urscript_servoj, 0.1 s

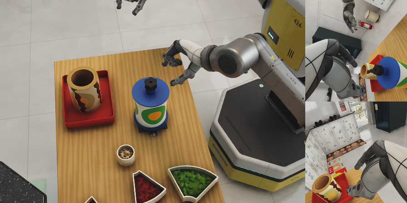R joints 67 71 -26 121 -127 97 -57, 623 -249 979, 63 43 -64, 56 -83 0, 27, tips 14 21 134, 16 81 136, 7 47 80, -11 43 71. L joints 84 66 -47 116 100 -53 -27, 633 87 1004, 54 -20 -82, 7 98 -19, 32, tips 13 -17 134, 16 -84 136, 7 -47 80, -11 -44 71. Torso joints 447. Base. Camera 982 701 1805, -26 -54 -80, -90 43 0
servoj([1.1694, 1.2477, -0.4453, 2.1114, -2.2129, 1.6930, -0.9914]) # right
rq_move(189) # right
set_thumb([0.014, 0.021, 0.134]) # right
set_index([0.016, 0.081, 0.136]) # right
set_middle([0.007, 0.047, 0.080]) # right
set_ring([-0.011, 0.043, 0.071]) # right
servoj([1.4666, 1.1518, -0.8219, 2.0187, 1.7382, -0.9295, -0.4794]) # left
rq_move(177) # left
set_thumb([0.013, -0.017, 0.134]) # left
set_index([0.016, -0.084, 0.136]) # left
set_middle([0.007, -0.047, 0.080]) # left
set_ring([-0.011, -0.044, 0.071]) # left
set_torso([0.447])
set_base([0.000, 0.000, 0.0000])

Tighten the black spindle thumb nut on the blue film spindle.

halt
